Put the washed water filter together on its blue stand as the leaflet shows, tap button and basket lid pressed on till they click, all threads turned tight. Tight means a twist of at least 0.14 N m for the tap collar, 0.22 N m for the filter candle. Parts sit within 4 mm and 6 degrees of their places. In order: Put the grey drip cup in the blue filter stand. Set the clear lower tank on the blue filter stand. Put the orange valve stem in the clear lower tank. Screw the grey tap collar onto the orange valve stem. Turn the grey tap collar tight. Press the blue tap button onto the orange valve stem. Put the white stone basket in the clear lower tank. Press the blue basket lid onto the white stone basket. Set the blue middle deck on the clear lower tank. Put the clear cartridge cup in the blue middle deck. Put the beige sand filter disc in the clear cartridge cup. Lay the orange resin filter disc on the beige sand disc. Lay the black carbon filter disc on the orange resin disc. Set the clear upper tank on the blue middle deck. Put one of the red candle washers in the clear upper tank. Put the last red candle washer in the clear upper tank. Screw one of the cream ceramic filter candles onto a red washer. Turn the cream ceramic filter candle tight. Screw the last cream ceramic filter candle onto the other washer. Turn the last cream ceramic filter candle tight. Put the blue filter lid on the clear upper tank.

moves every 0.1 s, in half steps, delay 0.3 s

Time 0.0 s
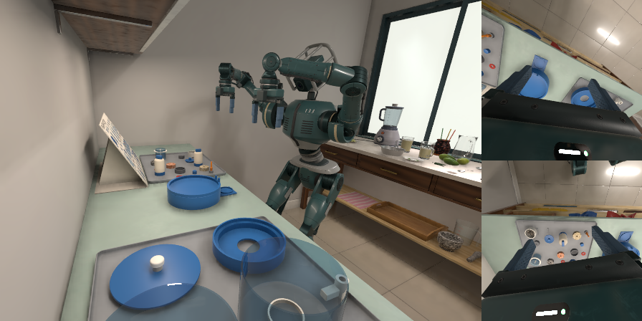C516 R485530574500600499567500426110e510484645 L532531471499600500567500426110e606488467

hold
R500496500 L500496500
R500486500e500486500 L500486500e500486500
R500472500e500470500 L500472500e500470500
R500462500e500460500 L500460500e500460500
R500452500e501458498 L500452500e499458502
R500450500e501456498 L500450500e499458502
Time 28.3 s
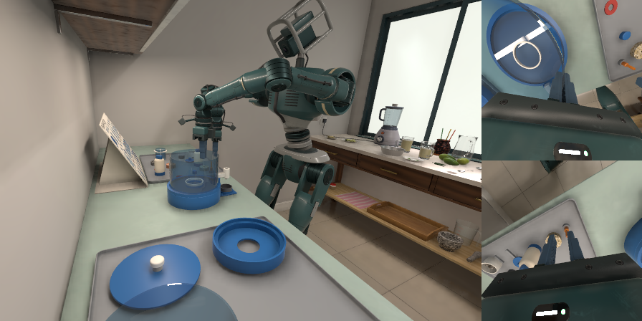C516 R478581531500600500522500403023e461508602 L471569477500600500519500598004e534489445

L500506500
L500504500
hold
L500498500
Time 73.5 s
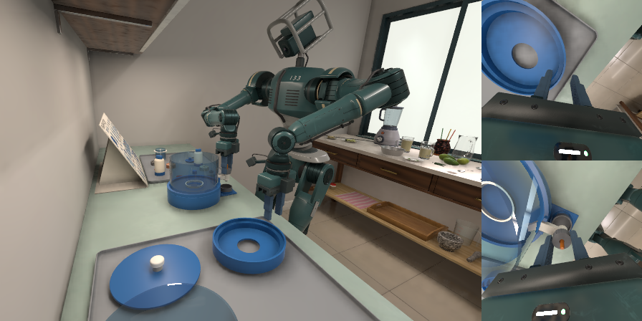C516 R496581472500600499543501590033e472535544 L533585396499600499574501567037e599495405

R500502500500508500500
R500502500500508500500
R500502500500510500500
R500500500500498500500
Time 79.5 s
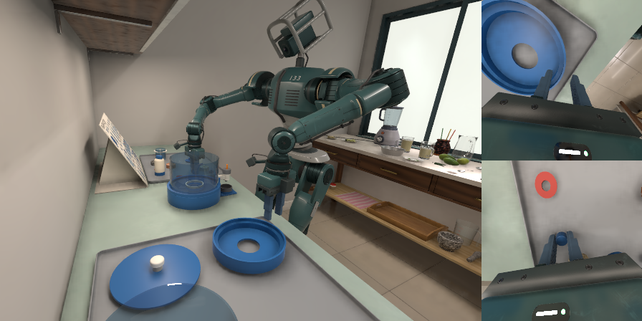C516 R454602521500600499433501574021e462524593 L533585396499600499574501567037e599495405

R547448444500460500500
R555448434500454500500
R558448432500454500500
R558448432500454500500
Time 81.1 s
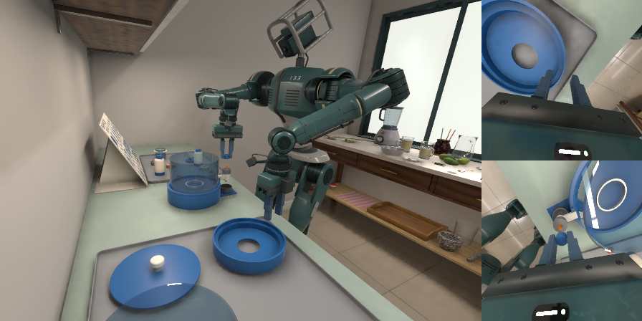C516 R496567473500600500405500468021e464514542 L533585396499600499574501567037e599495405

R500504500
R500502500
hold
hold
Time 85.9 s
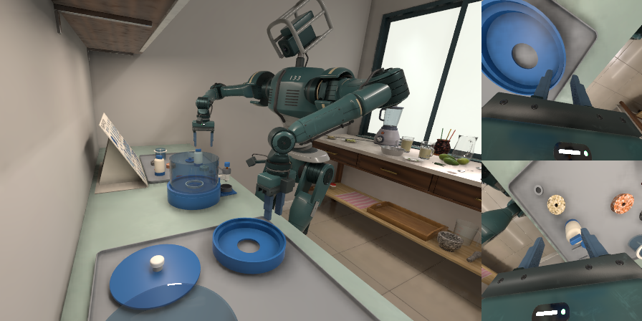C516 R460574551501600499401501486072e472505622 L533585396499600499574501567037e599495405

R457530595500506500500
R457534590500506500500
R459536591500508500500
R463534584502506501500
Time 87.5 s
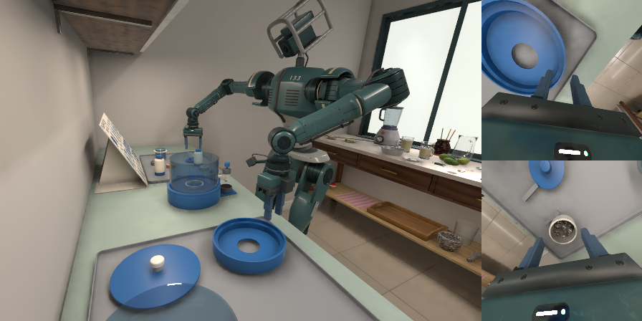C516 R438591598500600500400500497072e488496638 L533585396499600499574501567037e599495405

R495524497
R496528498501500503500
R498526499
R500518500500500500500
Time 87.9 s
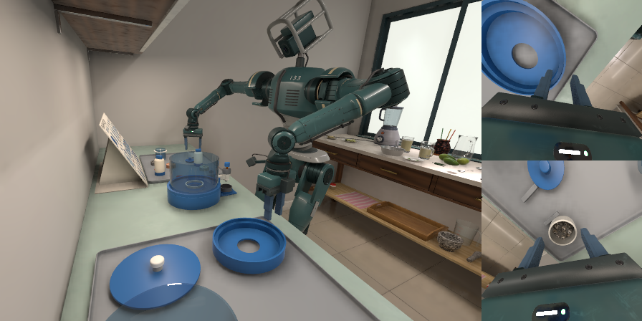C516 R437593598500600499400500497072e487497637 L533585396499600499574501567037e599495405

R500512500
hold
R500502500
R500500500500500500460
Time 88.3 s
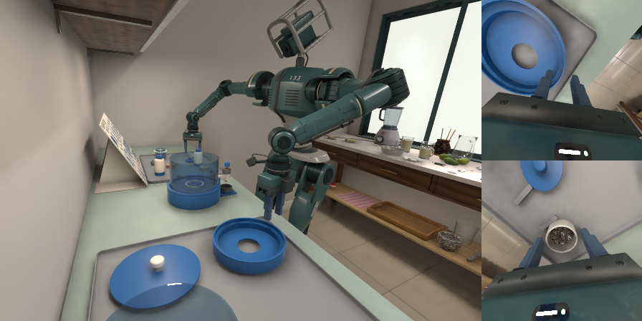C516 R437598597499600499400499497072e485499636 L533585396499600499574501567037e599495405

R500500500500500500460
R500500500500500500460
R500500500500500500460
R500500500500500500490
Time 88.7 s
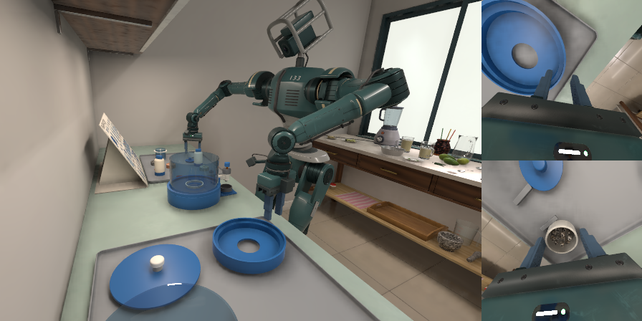C516 R437598597499600499400499497063e485499636 L533585396499600499574501567037e599495405

R500500500500500500490
R500500500500500500490
hold
hold
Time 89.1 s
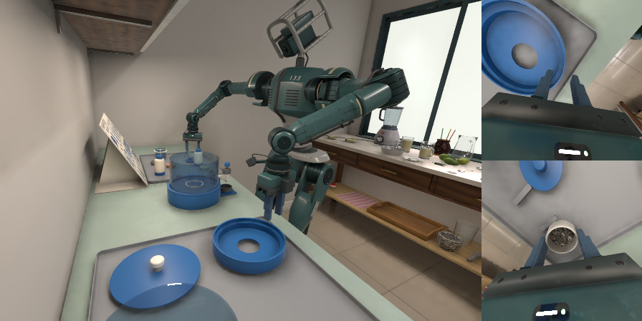C516 R437598597499600499400499497057e485499636 L533585396499600499574501567037e599495405

hold
hold
R500478500
R502458496
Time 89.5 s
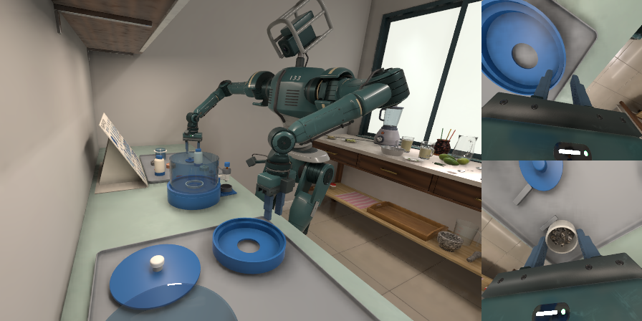C516 R437598597499600499400499497057e485499636 L533585396499600499574501567037e599495405

R506448481
R509446459
R512444438
R516442422
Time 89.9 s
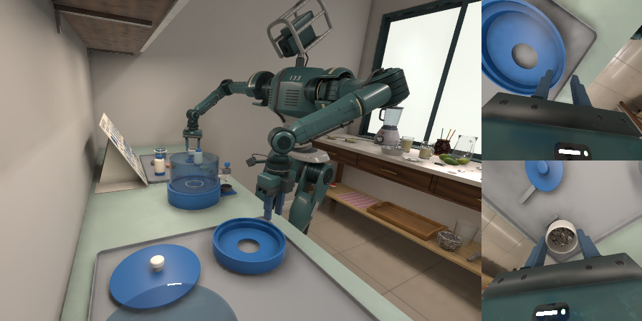C516 R437592597499600499400499497057e486497637 L533585396499600499574501567037e599495405

R518442414
R519444412
R518452409501502498500
R519460403
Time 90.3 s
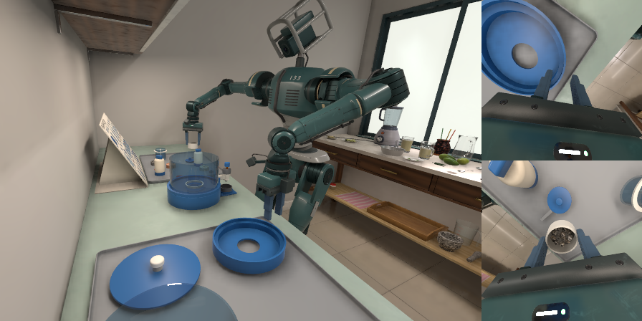C516 R441580582499600499400499497057e486497637 L533585396499600499574501567037e599495405

R521470400e448518449
R521476400e445512438
R521480400
R522480398
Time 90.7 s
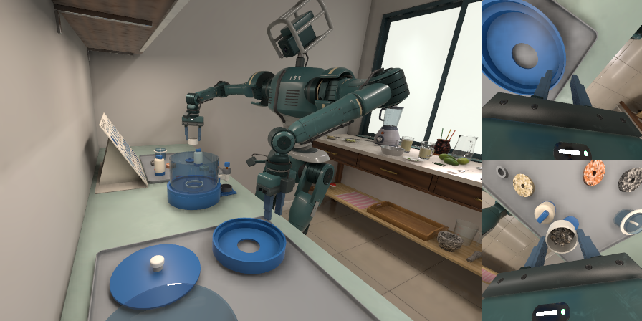C516 R445569558500600500400500498057e475502626 L533585396499600499574501567037e599495405

R520478397498502499500
R521480400
R522480398
R520478397
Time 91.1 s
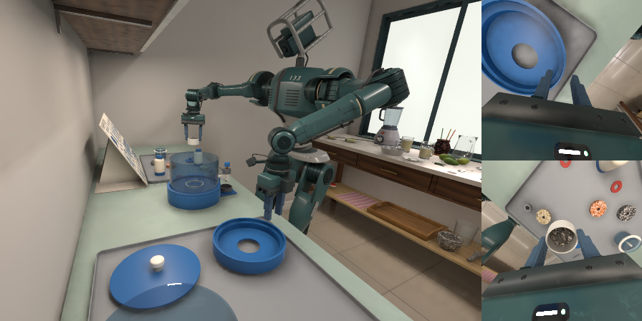C516 R450564535500600500400500499057e464505609 L533585396499600499574501567037e599495405

R520480397e475500400
R521480400e483494399
R522478398
R522480398499502502500
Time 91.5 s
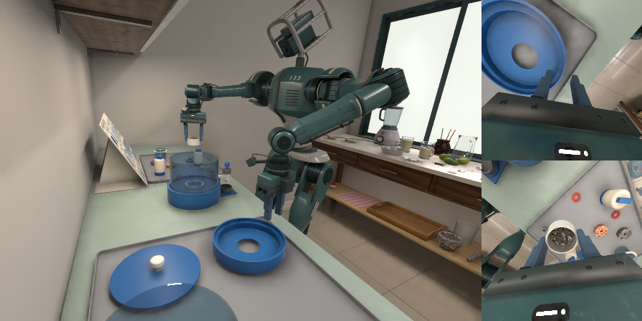C516 R454560515500600500400500499057e458507593 L533585396499600499574501567037e599495405

R520482397
R520484397
R520488397
R522498398
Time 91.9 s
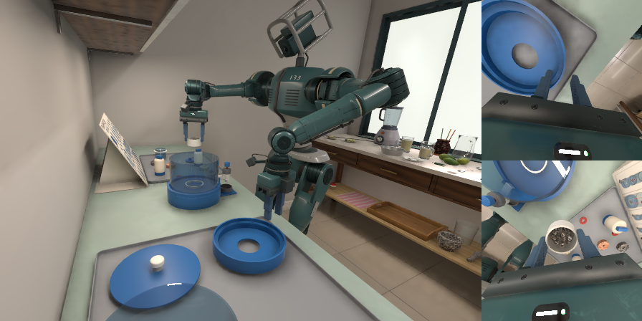C516 R460555490500600500400500500057e456506564 L533585396499600499574501567037e599495405

R520524406
R516550417497502501500
R511574435
R508586452
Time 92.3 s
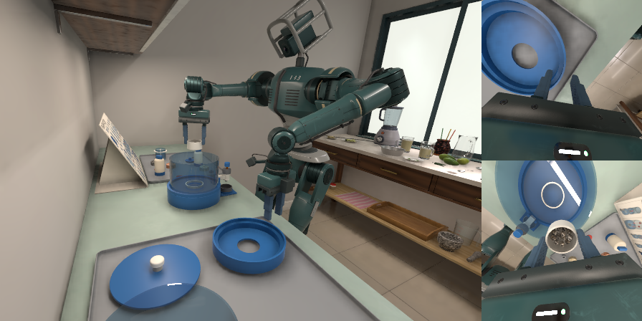C516 R465556467500600500400500500057e462505542 L533585396499600499574501567037e599495405

R504580472
R500568491
R498552499
R499536502
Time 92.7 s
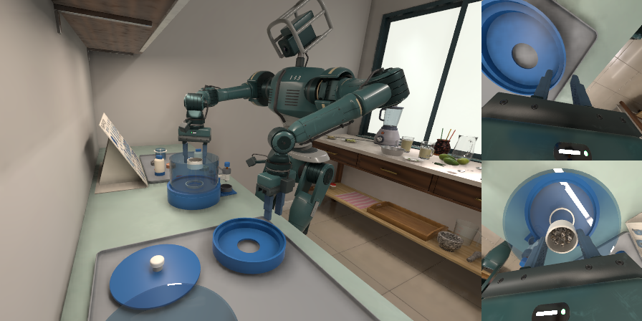C516 R467572456500600499400500501057e470513531 L533585396499600499574501567037e599495405

R500520500
R500512500
hold
hold
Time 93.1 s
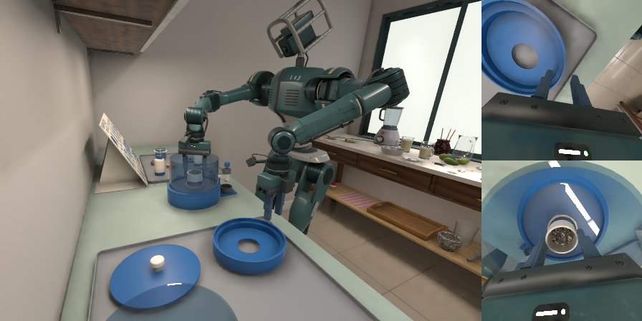C516 R467581456500600499400500501057e471517531 L533585396499600499574501567037e599495405

hold
R500500500502500501500
hold
hold
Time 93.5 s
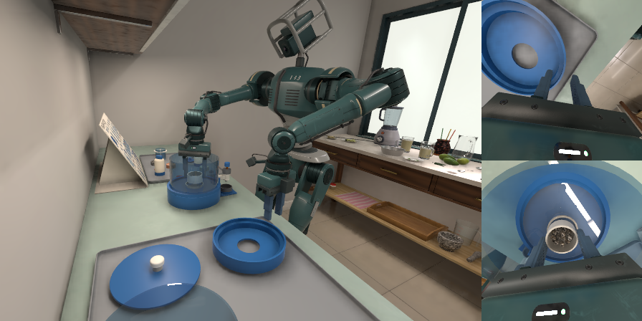C516 R467582456500600499400500501057e471517531 L533585396499600499574501567037e599495405

hold
hold
R497504501
R497508501
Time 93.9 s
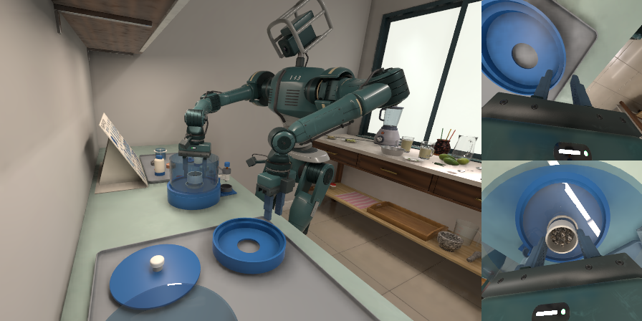C516 R467582456499600500400499501057e472517530 L533585396499600499574501567037e599495405

R497510501
R498510499
R500510500
R500508500
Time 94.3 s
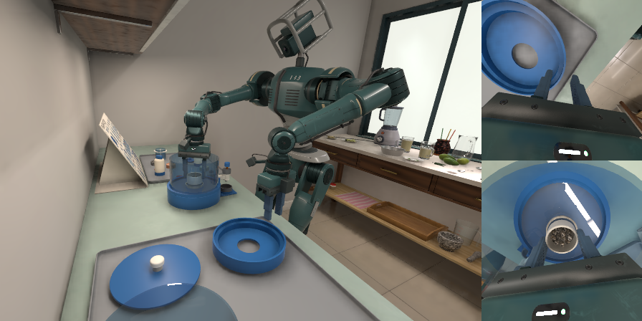C516 R467583456500600500400500501057e472517530 L533585396499600499574501567037e599495405

R500508500
R500508500
R500510500
hold
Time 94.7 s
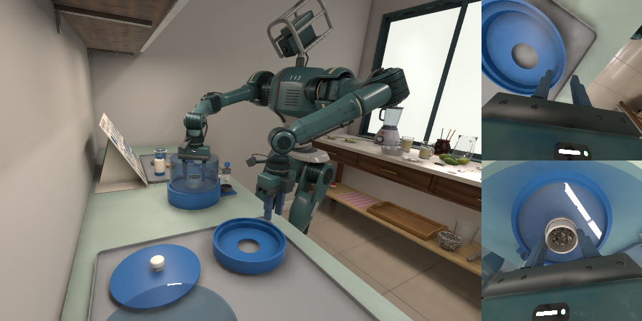C516 R466585456500600500400500501057e472519530 L533585396499600499574501567037e599495405

R500500500
hold
hold
hold
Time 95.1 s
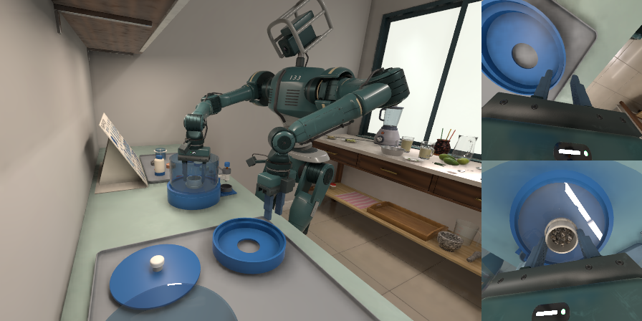C516 R466586456500600500400500501057e473519530 L533585396499600499574501567037e599495405

hold
hold
R500500500500500500514
hold
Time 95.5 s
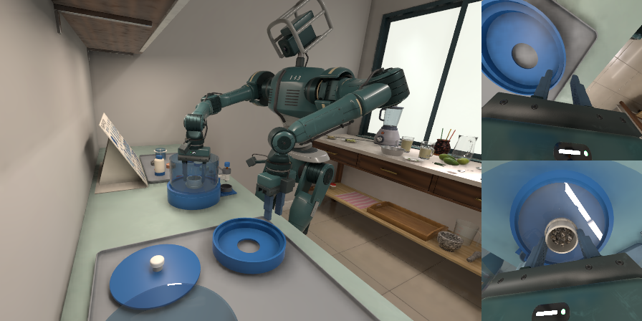C516 R466586456500600500400500501057e473519530 L533585396499600499574501567037e599495405

hold
hold
R500496500
R500478500
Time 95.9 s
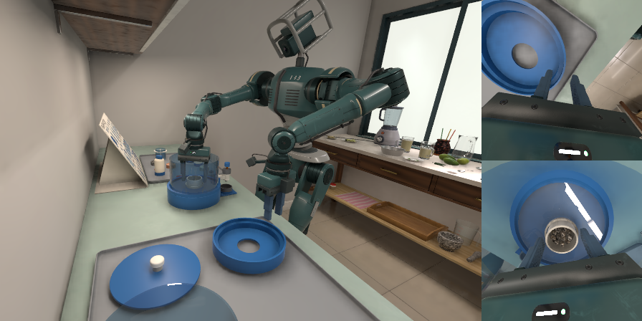C516 R466586456500600500400500501071e473519530 L533585396499600499574501567037e599495405

R499458502
R497434505
R497416510498500499460
R493410528
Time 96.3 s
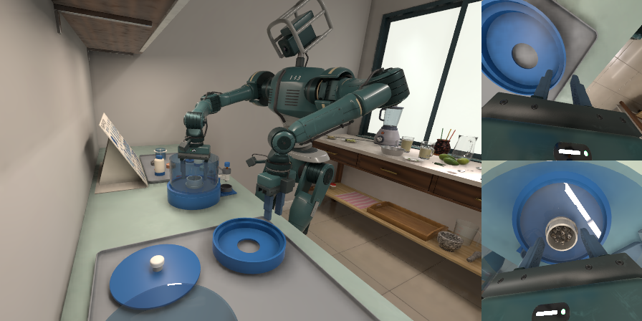C516 R466583456500600499400500501071e472518530 L533585396499600499574501567037e599495405

R488416551
R483442573501500498500
R477472590
R474492600501498498500
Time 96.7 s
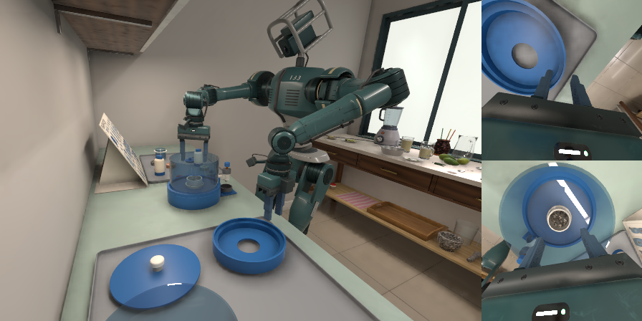C516 R465564460500600498400500501071e467510535 L533585396499600499574501567037e599495405

R475506603
R475516603
R476520601503498499500
R476524601
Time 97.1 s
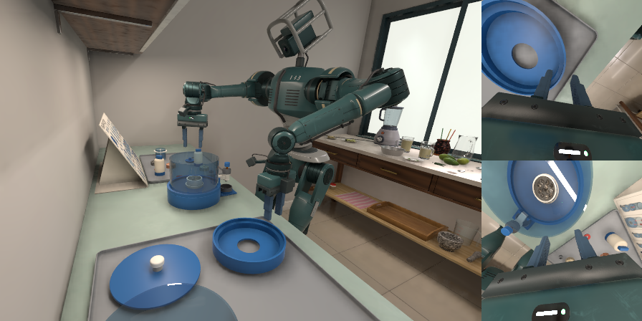C516 R459559483500600498400500500040e457507559 L533585396499600499574501567037e599495405

R476524601
R475522603
R474520600
R474520600500498500500
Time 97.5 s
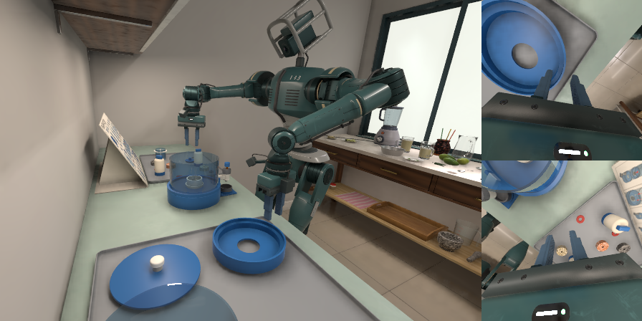C516 R455563503500600499400500499031e456508576 L533585396499600499574501567037e599495405

R476522601
R477522599
R477520599501500498500
R477520599501498498500
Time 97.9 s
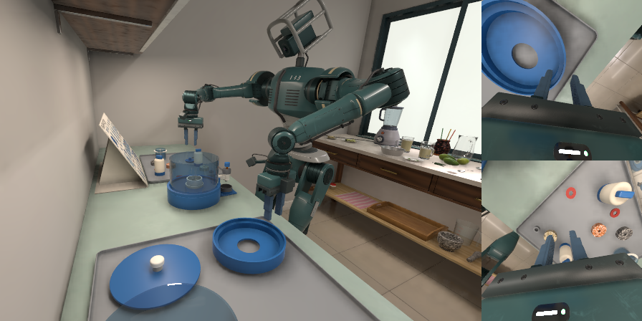C516 R449567526499600499400499499031e459508598 L533585396499600499574501567037e599495405

R474520600
R474520600
R476524597
R480540582
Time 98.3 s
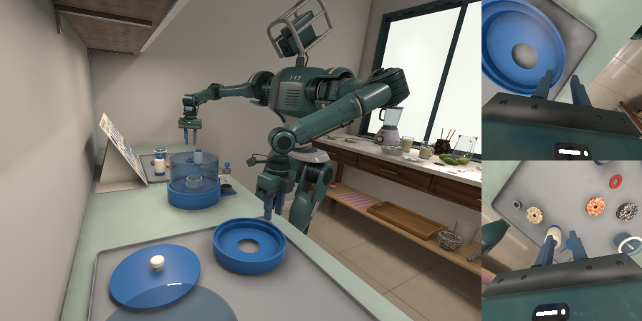C516 R443573551500600499400500497031e470505620 L533585396499600499574501567037e599495405

R486556563500498500500
R492562535
R497560510
R500546500
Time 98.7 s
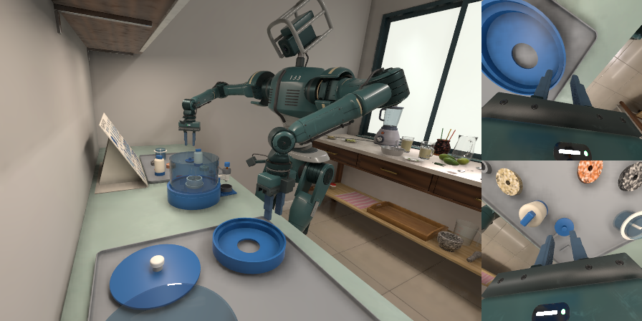C516 R439580568500600499400500497031e477502628 L533585396499600499574501567037e599495405

R500530500
R500518500
R501512498
R500506500
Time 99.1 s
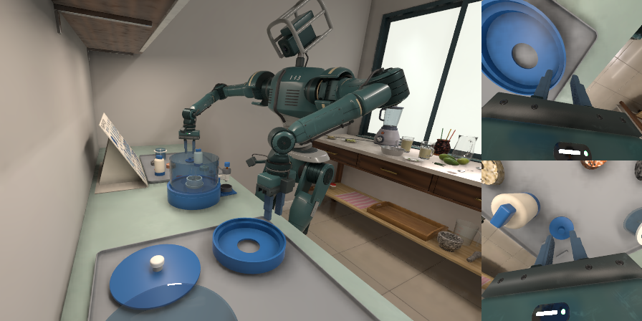C516 R438591570500600499400500497031e476504628 L533585396499600499574501567037e599495405

hold
hold
hold
hold
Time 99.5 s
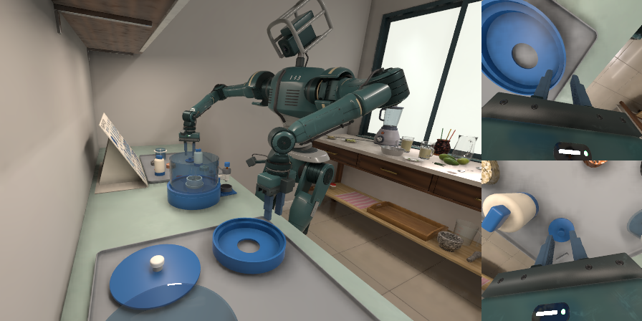C516 R438594570500600499400500497031e476505627 L533585396499600499574501567037e599495405

R501512498502502501500
R503524499
R502528501
R500524500
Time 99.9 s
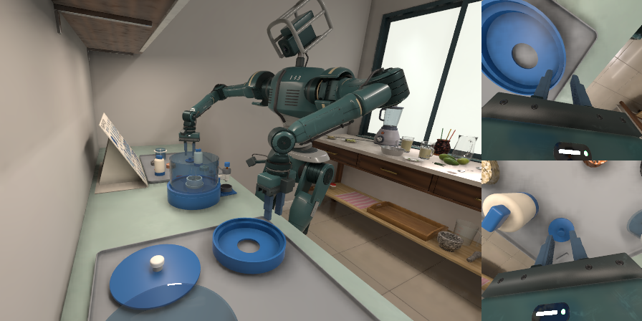C516 R438594570500600499400500497031e476505627 L533585396499600499574501567037e599495405

R500518500
R500512500
R500506500
hold
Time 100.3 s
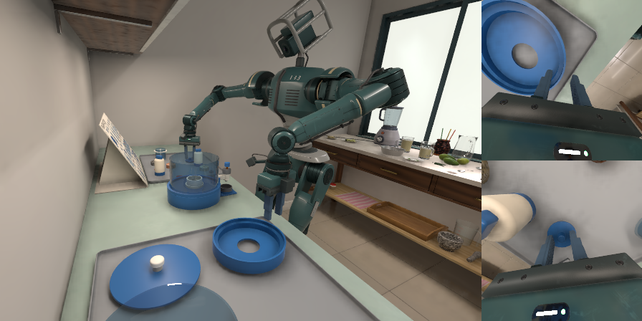C516 R438599570500600500400500497031e475507625 L533585396499600499574501567037e599495405

hold
R500500500500500500470
hold
hold
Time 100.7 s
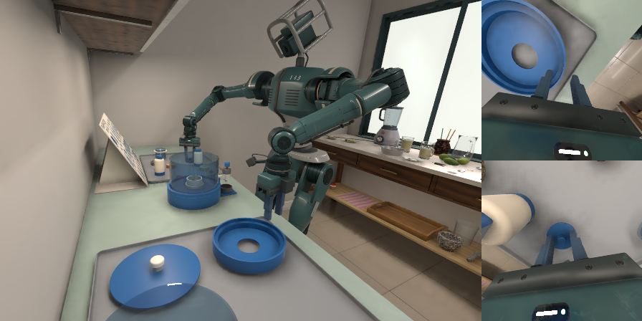C516 R438601570500600500400500497031e474508625 L533585396499600499574501567037e599495405

hold
hold
hold
hold
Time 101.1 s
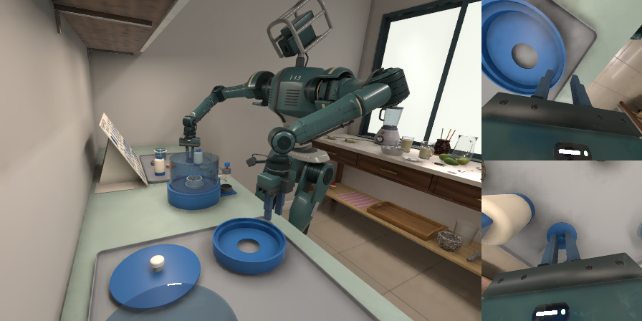C516 R438601570500600500400500497015e474508625 L533585396499600499574501567037e599495405

hold
R500478500
R500454500
R502430501
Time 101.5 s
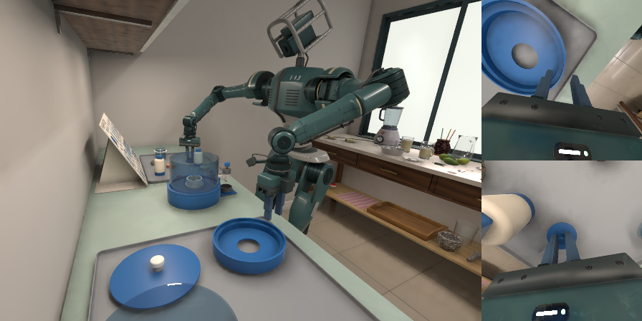C516 R438601570500600500400500497015e474508625 L533585396499600499574501567037e599495405

R501414498
R503408481
R510410462500500500500
R518432434
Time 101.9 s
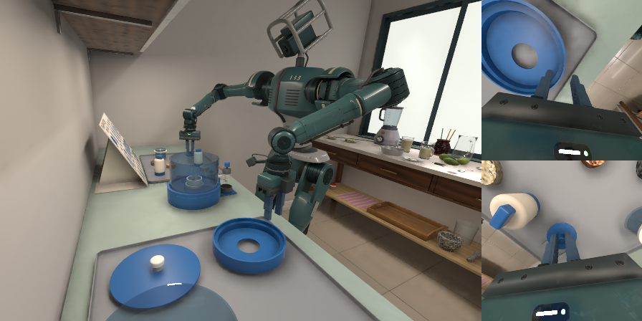C516 R439586570499600499400499497015e477503629 L533585396499600499574501567037e599495405

R522458411e460506457
R523472401e452512442
R522476398500502500500e451514432
R526480400
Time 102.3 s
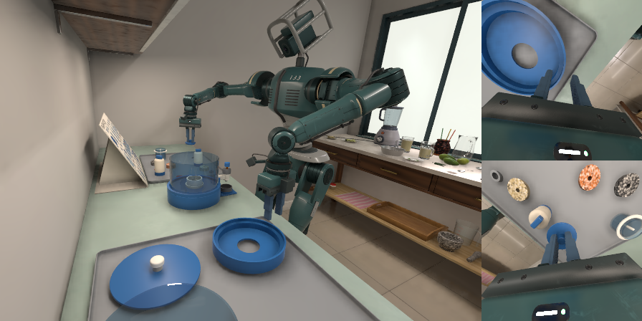C516 R442572560499600499400499498015e476503628 L533585396499600499574501567037e599495405

R525480397
R525480397
R524480399
R524478399
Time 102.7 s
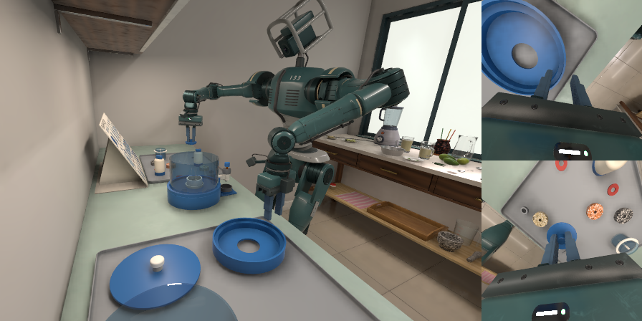C516 R447566537499600500400499499015e465505613 L533585396499600499574501567037e599495405

R524478399497502501500
R526480400
R526480400
R525480397500500500500
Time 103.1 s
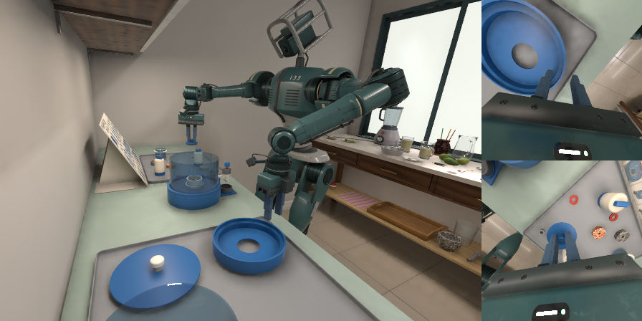C516 R452561514500600499400500499015e458508592 L533585396499600499574501567037e599495405

R525482397500502500500
R525484397
R526490400
R524506403
